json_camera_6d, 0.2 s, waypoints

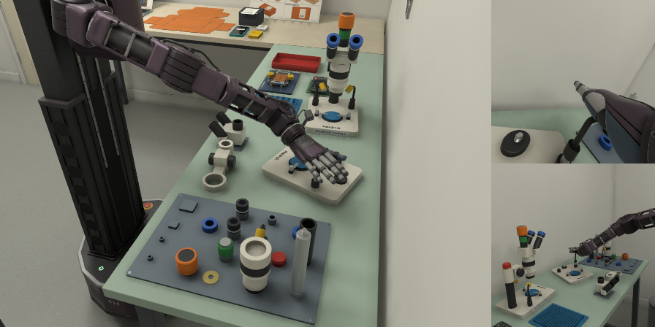R 201 30 952, 46 84 29, 32 15 -94, 24, tips 47 87 63, 22 119 84, 4 129 85, -15 121 82, -33 103 72. Base. Camera 651, 0 -81 -59
{"arm": {"position": [0.201, 0.030, 0.952], "rotation": [0.829, -0.522, 0.200, 0.319, 0.148, -0.936], "gripper": 0.024, "thumb": [0.047, 0.087, 0.063], "index": [0.022, 0.119, 0.084], "middle": [0.004, 0.129, 0.085], "ring": [-0.015, 0.121, 0.082], "little": [-0.033, 0.103, 0.072]}, "base": [0.000, 0.000, 0.000]}

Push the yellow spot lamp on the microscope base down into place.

{"arm": {"position": [0.202, 0.038, 0.961], "rotation": [0.829, -0.522, 0.200, 0.321, 0.150, -0.935], "gripper": 0.024, "thumb": [0.048, 0.087, 0.063], "index": [0.022, 0.121, 0.081], "middle": [0.004, 0.128, 0.086], "ring": [-0.015, 0.121, 0.082], "little": [-0.033, 0.103, 0.072]}, "base": [0.000, 0.000, 0.000]}
